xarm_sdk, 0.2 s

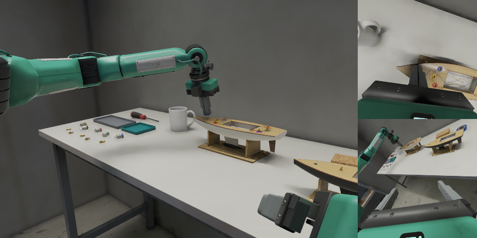R 608 -66 975, -2 90 -43, 89 -18 -42, 110. L 559 710 919, 18 17 -97, 77 -64 3, 1. Camera 477 -300 1153, -2 97 -25, 100 1 -4
right.set_servo_cartesian([608.0, -66.3, 975.0, -136.2, -53.1, 40.8])
right.set_gripper_position(850)
left.set_servo_cartesian([558.7, 710.1, 919.0, 178.4, -14.0, 50.4])
left.set_gripper_position(7)

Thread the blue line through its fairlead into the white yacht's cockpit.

right.set_servo_cartesian([608.1, -66.1, 974.9, -136.1, -53.2, 40.8])
left.set_servo_cartesian([567.5, 712.4, 919.3, 184.5, -13.5, 24.0])
left.set_gripper_position(38)
